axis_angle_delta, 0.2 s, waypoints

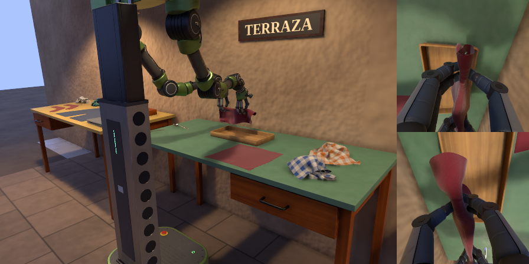R 726 -55 967, 10 -1 -99, -99 0 -10, 8, tips 0 -17 144, 12 1 148, -12 14 145. L 721 105 967, 11 0 -99, 99 2 11, 0, tips 0 10 145, 12 -6 147, -12 -6 147. Base. Camera -803 -1201 1355, 67 69 -26, 71 -70 -4

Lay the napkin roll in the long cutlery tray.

right position: 0.0 0.0 0.0; rotation: 0.00 -0.17 0.99 0.1; gripper: 0.0; thumb: 0.0 0.7 -0.2; index: 0.0 -1.0 -0.5; middle: 0.0 -0.1 -0.1
left position: 0.0 0.0 0.0; thumb: 0.0 -1.0 -0.4; index: 0.0 0.9 -0.4; middle: 0.0 1.0 -0.5
base: 0.5 -0.5 0.0
